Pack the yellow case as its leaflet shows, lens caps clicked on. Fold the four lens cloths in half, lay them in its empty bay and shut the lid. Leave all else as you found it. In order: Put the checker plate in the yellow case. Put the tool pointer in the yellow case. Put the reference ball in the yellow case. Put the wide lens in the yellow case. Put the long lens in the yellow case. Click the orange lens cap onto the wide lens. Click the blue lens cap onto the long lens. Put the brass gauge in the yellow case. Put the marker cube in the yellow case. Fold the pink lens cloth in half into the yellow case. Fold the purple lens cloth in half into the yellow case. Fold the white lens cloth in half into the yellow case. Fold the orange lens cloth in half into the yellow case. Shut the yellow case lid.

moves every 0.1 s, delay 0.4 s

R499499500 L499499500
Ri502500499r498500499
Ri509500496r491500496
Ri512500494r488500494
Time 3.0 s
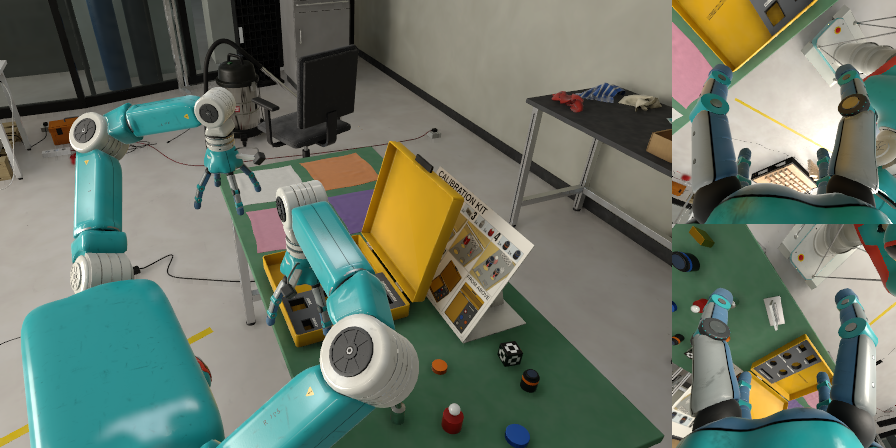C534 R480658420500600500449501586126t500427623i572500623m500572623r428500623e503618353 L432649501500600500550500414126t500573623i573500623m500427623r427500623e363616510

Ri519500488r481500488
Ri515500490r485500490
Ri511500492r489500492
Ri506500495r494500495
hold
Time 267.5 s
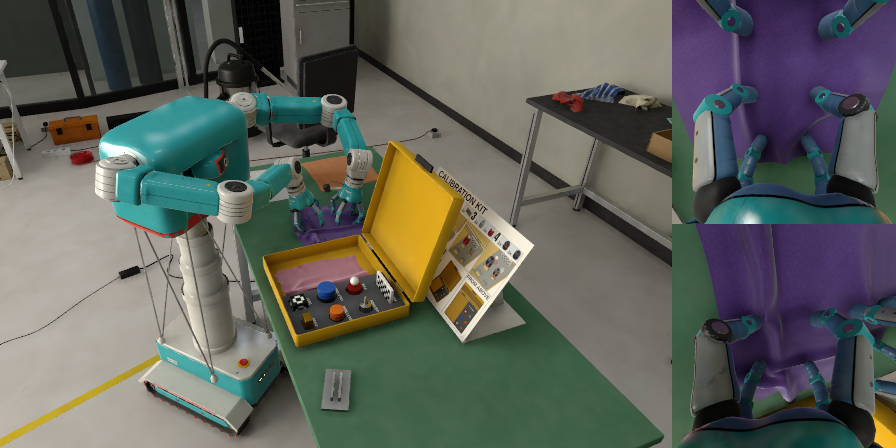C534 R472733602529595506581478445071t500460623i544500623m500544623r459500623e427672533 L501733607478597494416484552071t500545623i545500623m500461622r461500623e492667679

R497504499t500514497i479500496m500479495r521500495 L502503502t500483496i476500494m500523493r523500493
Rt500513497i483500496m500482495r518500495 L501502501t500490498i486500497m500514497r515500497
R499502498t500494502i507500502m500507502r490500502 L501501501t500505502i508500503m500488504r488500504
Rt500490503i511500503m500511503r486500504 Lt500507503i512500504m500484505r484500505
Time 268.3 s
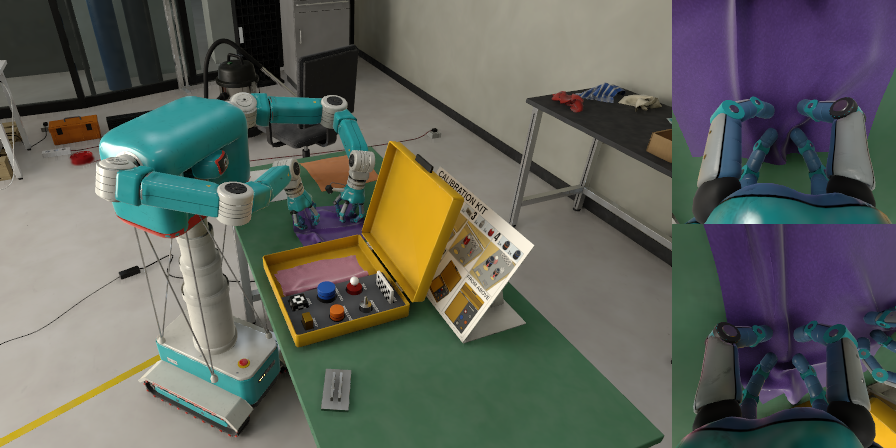C534 R471734602529596506581479445037t500474620i524500620m500524620r478500619e427673533 L503735608478597495416484552038t500530621i525500620m500479619r479500620e492668679

R496504500t500503500i491500498m500491498r507500499 Lt500498500m500494503r494500503
R496504500t500507498i486500496m500485496r513500497 L503504502m500493503r493500503
Rt500504499i490500497m500490497r509500498 Lm500491503r492500503
Rt500501501i496500500m500496500r504500500 Lm500490503r491500503
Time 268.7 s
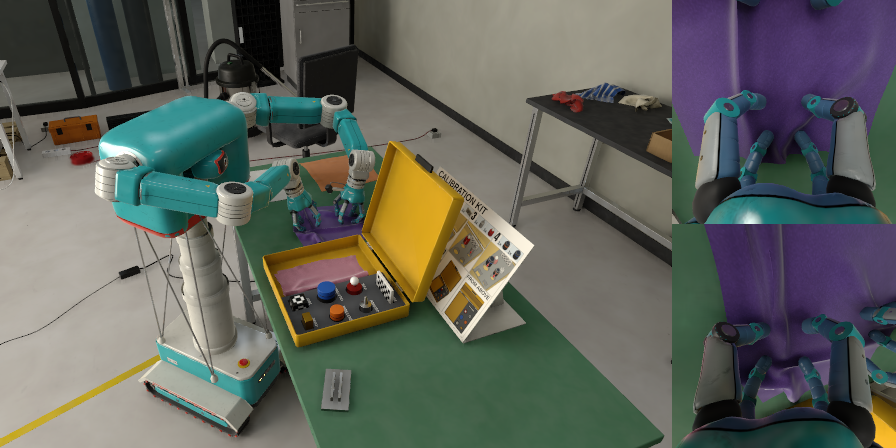C534 R471734602529595506581479445050t500471622i534500623m500534623r470500622e427672532 L503734608478597494416484552047t500534623i534500623m500473621r473500621e492667679

Ri502500502m500502502r499500502 Lm500489503r490500503
Ri503500502m500503502r497500502 Lm500488503r489500503
Lm500486503r488500503
R501502499 Lm500485503r487500503
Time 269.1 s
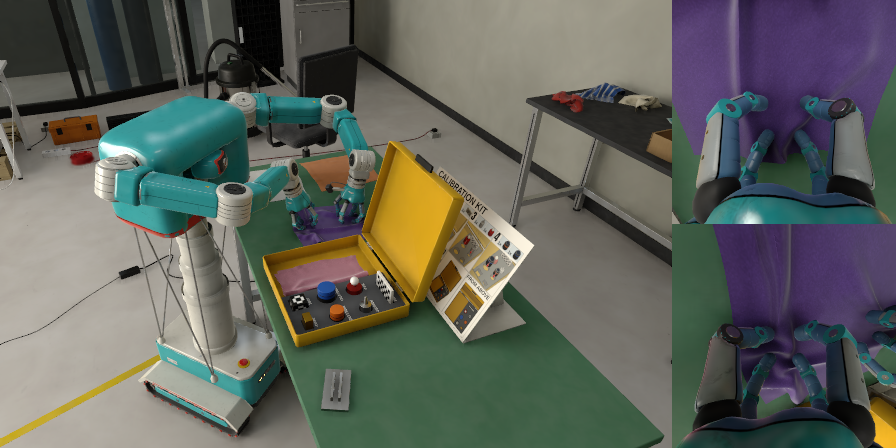C534 R469734602529596506581479445033t500477620i524500621m500524621r478500620e427673532 L503734608478597494416484552044t500532623i532500623m500474621r474500622e492668679

Rt500498502i502500501m500501501 Lm500484503r486500503
R501499500500500500500m500502501r497500501 Lm500483504r485500504
R501497499t500494502i504500501m500504501r494500502 Lm500482504r484500504
R502496499t500491501i506500500m500506500r491500501 Lm500481504r483500504
R502495500t500487501i510500501m500510501r487500501 Lm500481503r482500503
R503495501t500494500i505500500m500505500r493500500 Lm500480503r482500503
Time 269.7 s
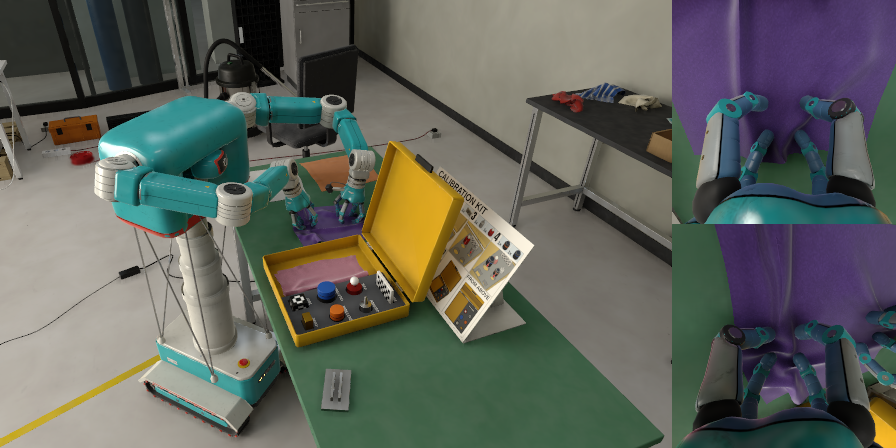C534 R469734602529596506581479445033t500478621i525500622m500525623r479500622e427673532 L503734608478597494416484552045t500532623i532500623m500473622r473500622e492668679

Rt500492500i508500500m500509500r491500500 Lm500480503r481500503
R503498500501500500500t500495500i505500500m500506500 Lm500480503r481500503
R503498500t500493500i507500500m500508500r493500500 Lm500479503r480500503
R504497500501500501500t500495500i505500500r495500500 Lr480500502
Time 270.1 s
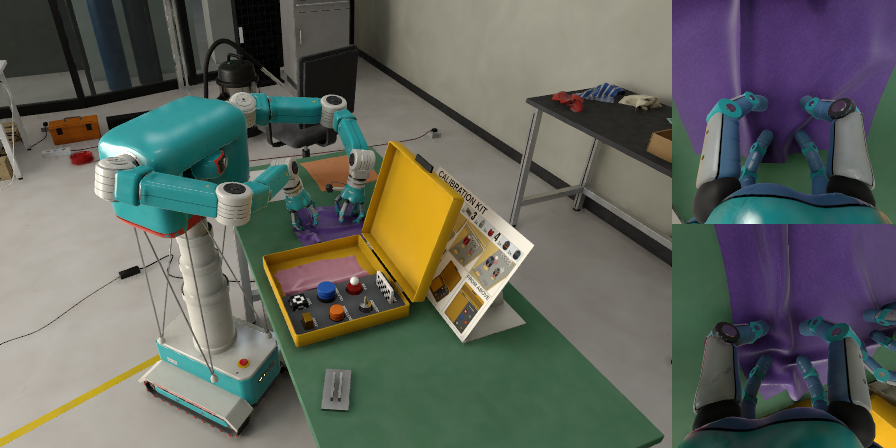C534 R470733602529596506581479445052t500467623i532500623m500532623r468500623e427672531 L503734608478597494416484552046t500532623i532500623m500472622r472500623e492667679

R504497501t500494500i506500500m500506500r494500500 Lm500478502r480500502
R503498500t500495500i506500500m500505500r494500500 Lr480500502
R503498500501500500500t500495500i506500500m500505500r494500500
R504498500t500495500i506500500m500506500r494500500 Lm500479502r481500502
